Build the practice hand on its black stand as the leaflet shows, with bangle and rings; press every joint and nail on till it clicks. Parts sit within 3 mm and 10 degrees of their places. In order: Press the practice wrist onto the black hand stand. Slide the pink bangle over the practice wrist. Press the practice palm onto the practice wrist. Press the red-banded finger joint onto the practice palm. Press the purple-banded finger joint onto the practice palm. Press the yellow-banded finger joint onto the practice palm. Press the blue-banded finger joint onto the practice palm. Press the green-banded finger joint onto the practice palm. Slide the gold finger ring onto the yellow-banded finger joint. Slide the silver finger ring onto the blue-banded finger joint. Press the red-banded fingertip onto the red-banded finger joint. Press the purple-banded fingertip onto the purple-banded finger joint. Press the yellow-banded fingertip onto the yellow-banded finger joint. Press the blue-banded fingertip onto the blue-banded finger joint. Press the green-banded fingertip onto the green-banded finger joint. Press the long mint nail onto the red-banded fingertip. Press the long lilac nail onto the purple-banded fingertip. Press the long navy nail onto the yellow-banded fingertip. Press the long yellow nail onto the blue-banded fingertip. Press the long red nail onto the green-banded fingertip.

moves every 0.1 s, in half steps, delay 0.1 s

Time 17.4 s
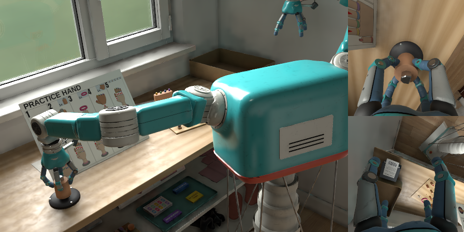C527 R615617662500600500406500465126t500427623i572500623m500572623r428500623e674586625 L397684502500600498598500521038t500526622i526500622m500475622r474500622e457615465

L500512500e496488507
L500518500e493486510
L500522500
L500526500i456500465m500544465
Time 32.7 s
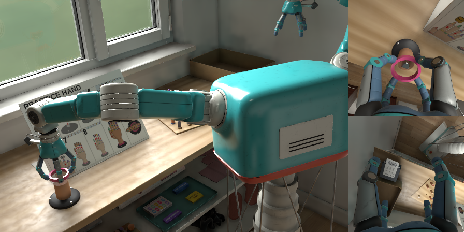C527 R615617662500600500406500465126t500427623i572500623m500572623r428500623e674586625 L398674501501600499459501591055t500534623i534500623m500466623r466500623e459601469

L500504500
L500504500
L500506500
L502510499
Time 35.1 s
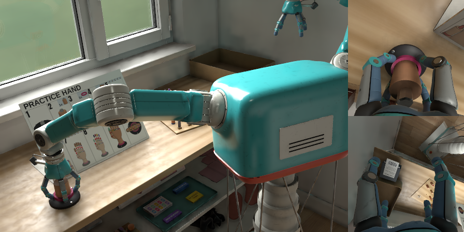C527 R615617662500600500406500465126t500427623i572500623m500572623r428500623e674586625 L398693501500600499459501591061t500537623i537500623m500463623r464500623e454604473

Li507500500m500493500r493500500
Li507500500m500492500r492500500
Lt500502500i503500500r495500500
Lm500499500r499500500
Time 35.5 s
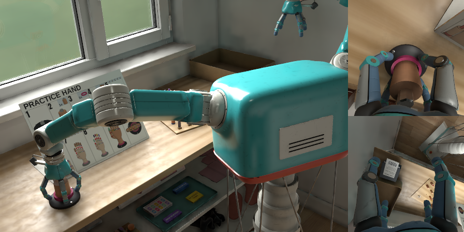C527 R615617662500600500406500465126t500427623i572500623m500572623r428500623e674586625 L398693501500600499459501591072t500542623i543500623m500457623r457500623e454604473

Li499500500
Lm500502500
L500492500r501500500
L500480500
L501462498
L501442498
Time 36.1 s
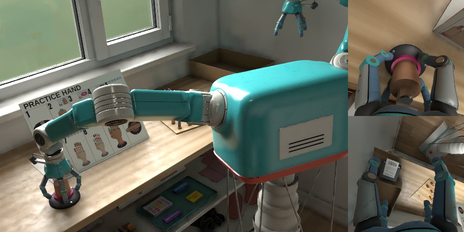C527 R615617662500600500406500465126t500427623i572500623m500572623r428500623e674586625 L397691502500600499459501591072t500543623i543500623m500457623r457500623e454604472

L502432499
L502434499e517494487
L501446498e511498488
L499460498
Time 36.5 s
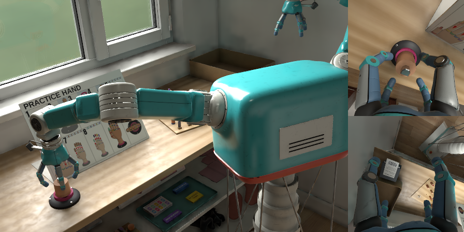C527 R615617662500600500406500465126t500427623i572500623m500572623r428500623e674586625 L398678501500600499459501591072t500543623i543500623m500457623r457500623e458601470

L500476500
L500490500
hold
hold
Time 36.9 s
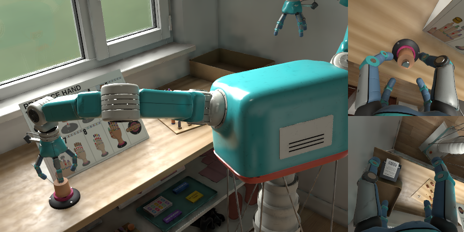C527 R615618662500600500406500465126t500427623i572500623m500572623r428500623e674586625 L398673501500600499459501591072t500543623i543500623m500457623r457500623e459601469

hold
Lt500502501i503500501m500499501r498500501
Lt500509502i514500501m500491502r487500501
Lt500517502i534500497m500481502r465500497
Lt500525500i543500490m500474500r456500490
Lt500519499i536500488m500478498r464500488
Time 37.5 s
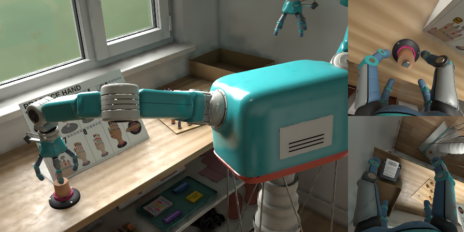C527 R615617662500600500406500465126t500427623i572500623m500572623r428500623e674586625 L398673501500600499459501591088t500551625i556500624m500449625r444500624e459601469

Lt500514498i522500488r479500489
Li512500491r489500492
Li507500494r493500494
hold
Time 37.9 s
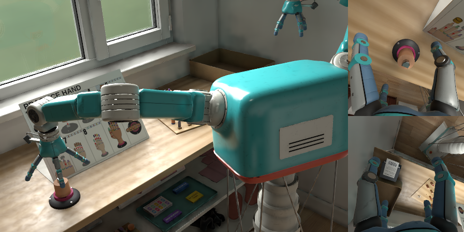C527 R615617662500600500406500465126t500427623i572500623m500572623r428500623e674586625 L398673501500600499459501591126t500572624i592500612m500428623r408500612e459601469

L504490501t500491500m500509500
L508478506t500488500m500512500
L524468518t500489500m500512500
L546464537t500491499m500511499
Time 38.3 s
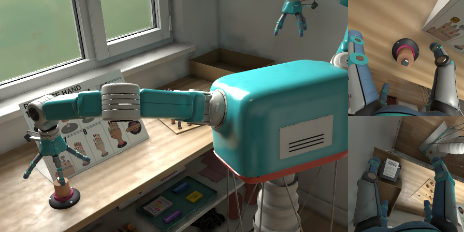C527 R615617662500600500406500465126t500427623i572500623m500572623r428500623e674586625 L398671502500600499459501591117t500566624i596500608m500435624r406500611e460600468

L563466553t500493500m500511500
L572470563t500494500m500512500e518492491
L577478565501498498500t500495500m500512500e512496492
L578484567t500494500m500512500e508494498
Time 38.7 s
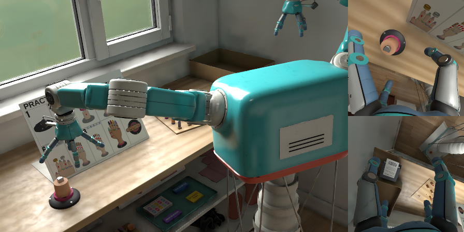C527 R615617662500600500406500465126t500427623i572500623m500572623r428500623e674586625 L411664513500600499459501591094t500556623i596500608m500448623r406500611e465597466

L580486569500498500500t500493500m500512500e501492504
L580486569t500492500m500512500e494496508
L578486569t500492500m500512500
L578488569501498498500t500492500m500511500
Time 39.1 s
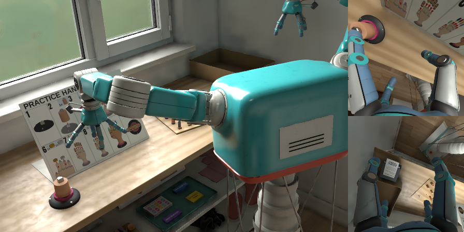C527 R615617662500600500406500465126t500427623i572500623m500572623r428500623e674586625 L428661528499600499458501591073t500548623i596500608m500462623r406500611e465596467

L575488572t500490500m500505500
L571488575500498500500t500488500m500504500
L569486580t500488500
L563486582t500497499i500500501m500507499r498500498e429526570
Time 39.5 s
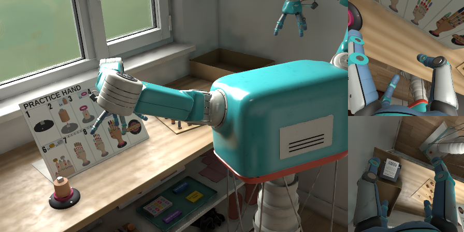C527 R615617662500600500406500465126t500427623i572500623m500572623r428500623e674586625 L445659544500600499457501590053t500537624i596500608m500470623r406500611e458596474

L560486585501498498500t500493497i498500502m500514495r500500499
L555486590502496499500t500496499i500500501m500504499r498500498
L547486593t500490498i497500503m500508497r499500499
L543486594t500502501i501500499m500494502r496500496
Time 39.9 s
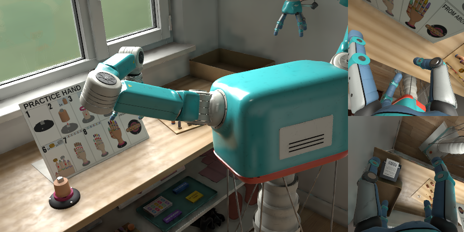C527 R615617662500600500406500465126t500427623i572500623m500572623r428500623e674586625 L458656563499600499456500590034t500528622i595500609m500480621r408500612e441603493

L538486597500498500500t500502501m500493502r497500497
L533486599e478538635
L529488600500498500500
L522488600i503500497
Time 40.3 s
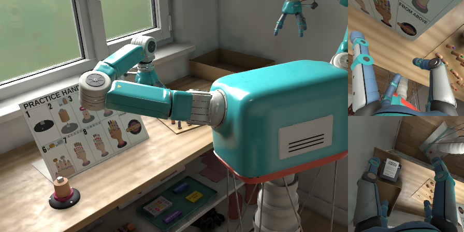C527 R615617662500600500406500465126t500427623i572500623m500572623r428500623e674586625 L466654585499600499454500589040t500528623i594500610m500475623r408500612e432614523

L517488601
L515486602502498499500e527496594
L515486602e536482588
L513486602i502500498e543474583
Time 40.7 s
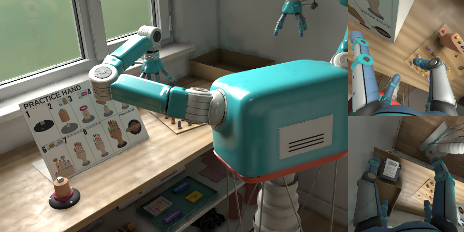C527 R615618662500600500406500465126t500427623i572500623m500572623r428500623e674586625 L471652608500600499453501588042t500528623i594500610m500473623r409500613e436616548

L513492602e546486580
L511498603502498501500e553494585
Re499496498 L512512599
L511526590502498499500
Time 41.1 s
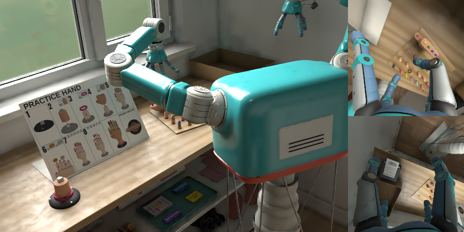C527 R615618662500600500406500465126t500427623i572500623m500572623r428500623e674587625 L473650631499600499452501588042t500528623i594500611m500473623r409500613e446613566

L508542573
L504556551
L503558530
L501548512
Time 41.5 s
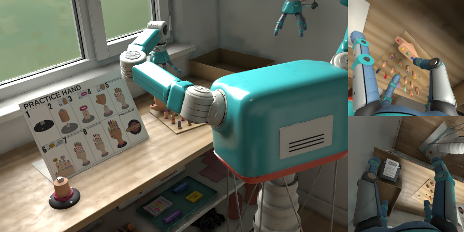C527 R615618662500600500406500465126t500427623i572500623m500572623r428500623e674586624 L475659647500600499452501587042t500528623i594500611m500473623r409500613e456617579

L501536502
L500524500
L500512500
hold
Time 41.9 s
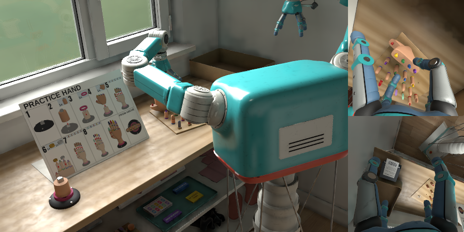C527 R615617662500600500406500465126t500427623i572500623m500572623r428500623e674586624 L475668649500600499452500588042t500528623i594500611m500473623r409500613e457621580

hold
hold
L499508498500498500500
L499520498
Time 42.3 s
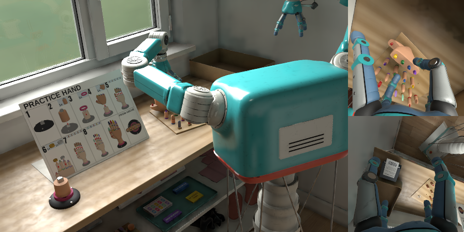C527 R615617662500600500406500465126t500427623i572500623m500572623r428500623e674586624 L475669649499600499452500588042t500528623i594500611m500473623r409500613e457622580

L502526499
L502526499501500502500
L502524499
L499520498
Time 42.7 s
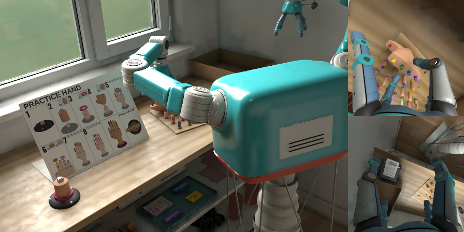C527 R615618662500600500406500465126t500427623i572500623m500572623r428500623e674586624 L475675649499600499451500587042t500528623i594500611m500473623r409500613e456625580

L499512498
L501506498
L502502499
hold
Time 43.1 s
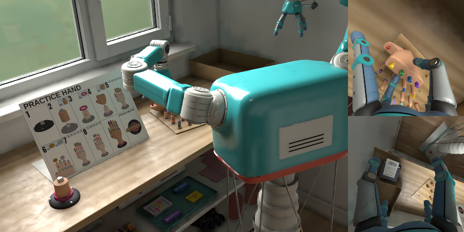C527 R615618662500600500406500465126t500427623i572500623m500572623r428500623e674586624 L475679649499600500451500587042t500528623i594500611m500473623r409500613e456626580

hold
hold
Lt500496500m500504500r495500496
hold
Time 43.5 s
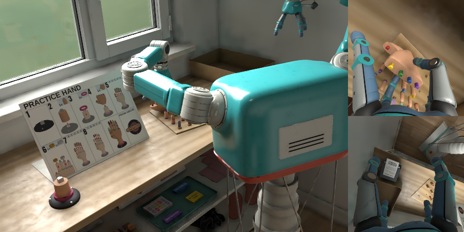C527 R615617662500600500406500465126t500427623i572500623m500572623r428500623e674586624 L475679649499600499451500587042t500528623i594500611m500473623r409500613e456627580

Lt500496500m500504500
Lt500496500m500504500
Lt500496500m500504500
Lt500496500m500504500
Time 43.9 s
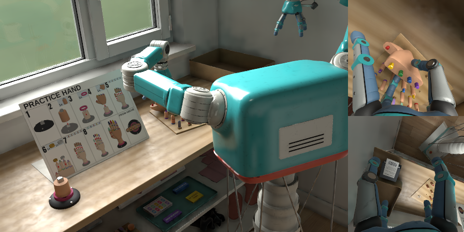C527 R615618662500600500406500465126t500427623i572500623m500572623r428500623e674586624 L475679649499600499451500587032t500523623i594500611m500478623r404500609e456627580

Lt500496500m500505500
Lt500496500m500502500
Lt500496500m500499500
Lt500494497i502500498m500511495
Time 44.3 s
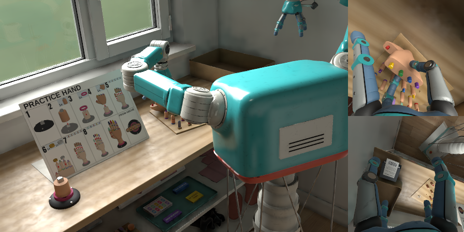C527 R615617662500600500406500465126t500427623i572500623m500572623r428500623e674586624 L475679649499600499451500587026t500519623i594500611m500480624r404500609e456627580

Lt500481489i499500500m500531481r502500502
Lt500471478i497500502m500543463r505500504
L501492498t500468474i496500503m500544458r507500506
L499484498i496500503
L499474498i497500502r505500504
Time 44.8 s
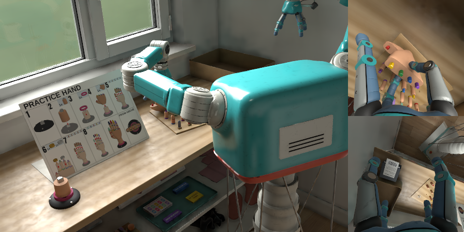C527 R615618662500600500406500465126t500427623i572500623m500572623r428500623e674586624 L475679649499600499451500587021t500517622i589500615m500482622r408500612e456626580

L501466498r505500504
L501464498
L499472498
L499482498
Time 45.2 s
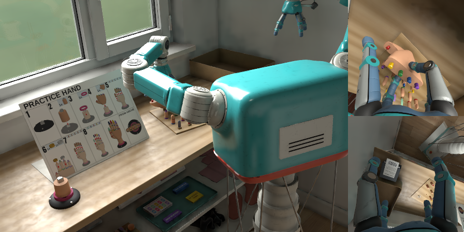C527 R615617662500600500406500465126t500427623i572500623m500572623r428500623e674586624 L475673649499600500451500587020t500516621i583500619m500482622r413500616e456624580

hold
hold
hold
L501482496
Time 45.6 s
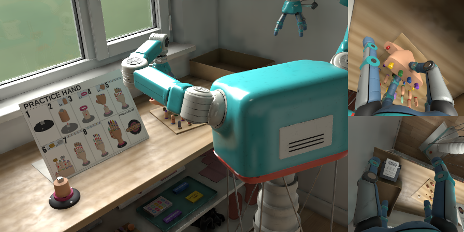C527 R615618662500600500406500465126t500427623i572500623m500572623r428500623e674586624 L475671649499600499451500587020t500516621i582500619m500482622r414500617e456623580

L501464489i502500499r501500501
L498448465500498500500
L493442440
L491448417500496500500
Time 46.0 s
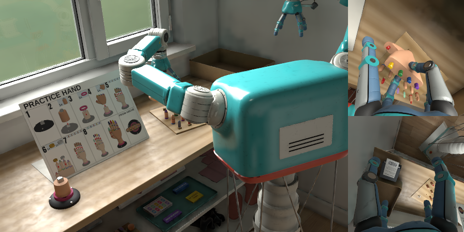C527 R615618662500600500406500465126t500427623i572500623m500572623r428500623e674586624 L475664644499600499450500587020t500516621i583500619m500482622r415500618e454620577

L491460405
L489472397498496499500
L489480395498496499500
L488484393498496501500
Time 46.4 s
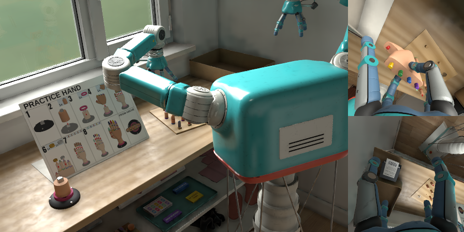C527 R615618662500600500406500465126t500427623i572500623m500572623r428500623e674586624 L472656624499600499448500585020t500516621i584500618m500482622r416500618e443615562

L488486393498496501500
L489488395498496499500
L489488395499496498500
L485486396500496500500
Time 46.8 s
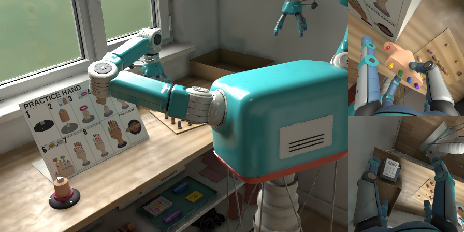C527 R615617662500600500406500465126t500427623i572500623m500572623r428500623e674586624 L470654600499600499445500584020t500516621i584500618m500482622r416500618e435613542

L480484393498494501500
L474486395
L467486399498496499500
L462486403498496499500
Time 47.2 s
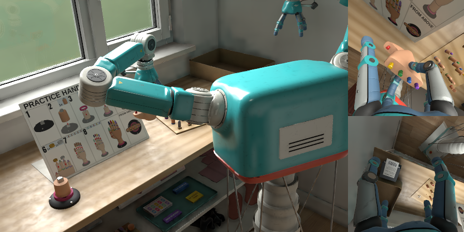C527 R615617662500600500406500465126t500427623i572500623m500572623r428500623e674586624 L464651578499600499442500582020t500516621i584500618m500482622r416500618e434608517

L458486404500496500500
L452486406500494500500
L446484407498494501500e560486391
L442484413498496501500e561494408
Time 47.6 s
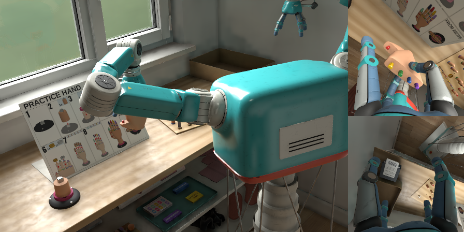C527 R615617662500600500406500465126t500427623i572500623m500572623r428500623e674586624 L454649557499600498439501579020t500516621i584500618m500482622r416500618e443603489

L436486416500496500500e559498423
L431486420498496501500
L428486423498496501500
L425488426498496501500
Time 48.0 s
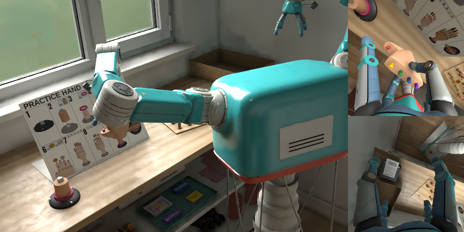C527 R615617662500600500406500465126t500427623i572500623m500572623r428500623e674586624 L440646539499600497437502577020t500516621i584500618m500482622r416500618e456602471

L421486429499496502500
L421486429499494502500e518506482
L421486429e509508489
L420490431500496500500e503504495
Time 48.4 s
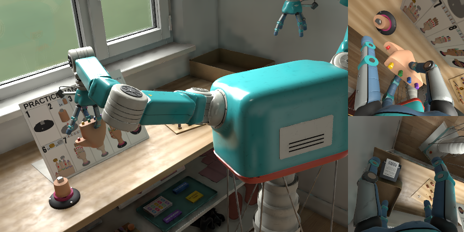C527 R615618662500600500406500465126t500427623i572500623m500572623r428500623e674586624 L423644523499600497434502575020t500516621i584500618m500482622r416500618e462602465

L422494431e498500501
L425502434499496502500e495502504
L430514437499496502500e490504507
L442528450
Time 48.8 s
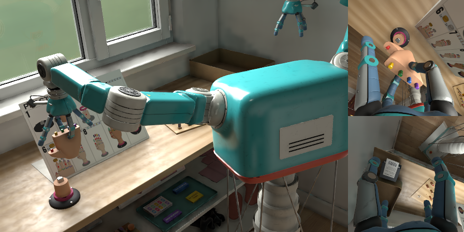C527 R615618662500600500406500465126t500427623i572500623m500572623r428500623e674586624 L405644508499600497432502573020t500516621i584500618m500482622r416500618e462603465

L458538464500498500500
L478542481t500470476m500543458
L492540494
L499528498499500502500
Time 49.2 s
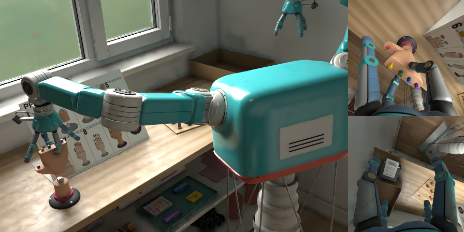C527 R615617662500600500406500465126t500427623i572500623m500572623r428500623e674586624 L398653502500600497431502572020t500516621i584500618m500482622r416500618e460604466

L501516498
L502506499
L500500500
hold
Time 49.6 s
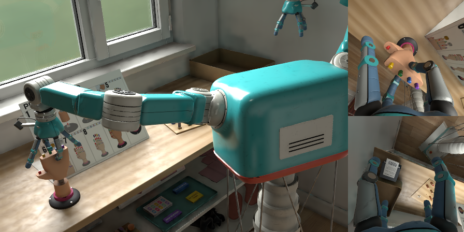C527 R615617662500600500406500465126t500427623i572500623m500572623r428500623e674586624 L398657502499600496431502572020t500516621i584500618m500482622r416500618e460604466

hold
L501500502
L499504502498500501500
L499506502
L500504500
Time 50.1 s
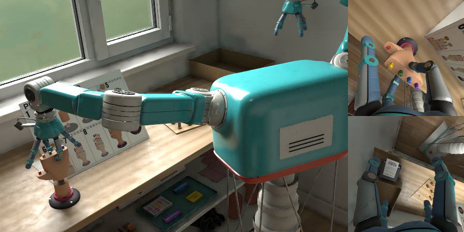C527 R615617662500600500406500465126t500427623i572500623m500572623r428500623e674586624 L397658502499600495431502572020t500516621i584500618m500482622r416500618e460604466

L502504499
L502504499
L500504500
L500504500
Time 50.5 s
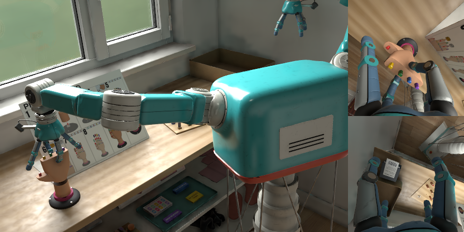C527 R615617662500600500406500465126t500427623i572500623m500572623r428500623e674586624 L397660502499600495431503572020t500516621i584500618m500482622r416500618e460604467

L500502500
hold
hold
L500502500
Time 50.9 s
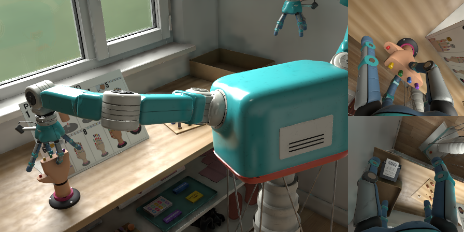C527 R615617662500600500406500465126t500427623i572500623m500572623r428500623e674586624 L397661502499600495431503572020t500516621i584500618m500482622r416500618e460605467

L500508500
L502512499e498508499
L501512498e498508499
L500514500e498506499
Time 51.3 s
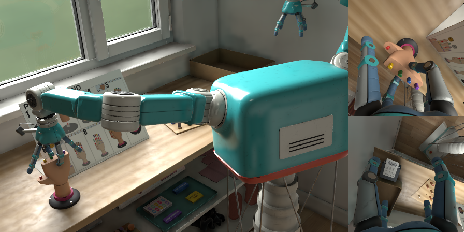C527 R615618662500600500406500465126t500427623i572500623m500572623r428500623e674586624 L397663502499600495431502572020t500516621i584500618m500482622r416500618e459605466

L500520500
L500526500
L499528498
L500528500
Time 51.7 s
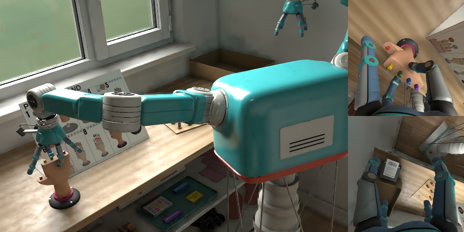C527 R616618662500600500406500465126t500427623i572500623m500572623r428500623e674586624 L397663502498600496431502572020t500516620i584500618m500482621r416500618e459606466

L500526500m500543461
L500520500
L500514500
L500508500
L500502500
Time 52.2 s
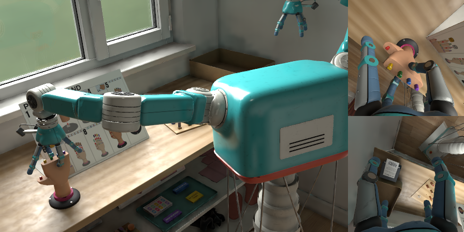C527 R615618662500600500406500465126t500427623i572500623m500572623r428500623e674586624 L397663502498600495431502572020t500515620i584500618m500482621r416500618e459606466

L500496500
L500490500
hold
Lm500544459
hold
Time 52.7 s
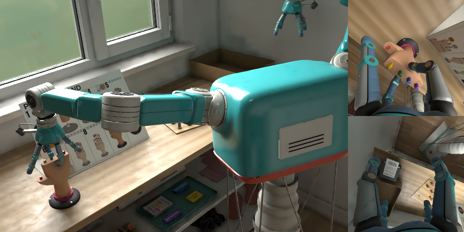C527 R615617662500600500406500465126t500427623i572500623m500572623r428500623e674586624 L397663502499600495431503572020t500516621i584500618m500482622r416500618e459605466

hold
L501496502t500483490m500527483
L501500502t500499500m500501500r499500500
Lt500501500m500499500
Lt500503500m500498500
Lm500499499
Lr501500501
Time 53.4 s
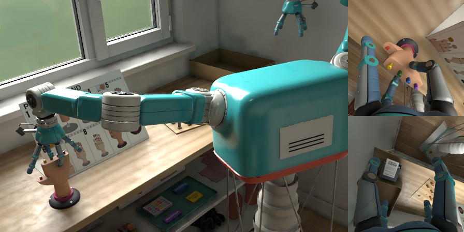C527 R615617662500600500406500465126t500427623i572500623m500572623r428500623e674586624 L397663502499600495431503572027t500518621i584500618m500478623r416500618e459605466

hold
L499496498r501500501
L501488498
L501476498
L502462499
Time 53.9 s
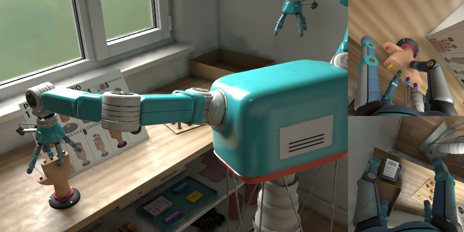C527 R615617662500600500406500465126t500427623i572500623m500572623r428500623e674586624 L397662502499600495431503572028t500519621i584500618m500478622r417500619e459605466

L500452500t500502501i505500496m500499501r494500496
L499458498t500504502i508500494m500498501r495500496e499500502
L501472498t500504502i506500495r491500493e496504501
L502486499t500503501i506500496r494500495
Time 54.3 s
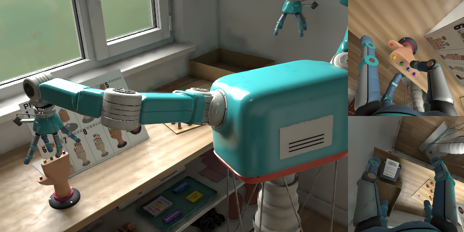C527 R615618662500600500406500465126t500427623i572500623m500572623r428500623e674586624 L397654502499600495431502572030t500521622i586500617m500477623r414500617e460604467

Lt500502500i509500493m500499500r492500493
hold
Lt500501500i504500496
L500496500i503500498
